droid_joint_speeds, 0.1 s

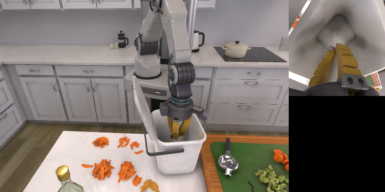R joints -37 43 103 34 125, 405 261 116, 0 0 -100, -100 -3 0, 6. Torso joints 536. Camera 945 373 599, -79 -35 -51, -40 92 -2

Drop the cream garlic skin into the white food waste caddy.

[0.00, 0.04, -0.04, 0.00, 0.00, 1.00, -0.001]
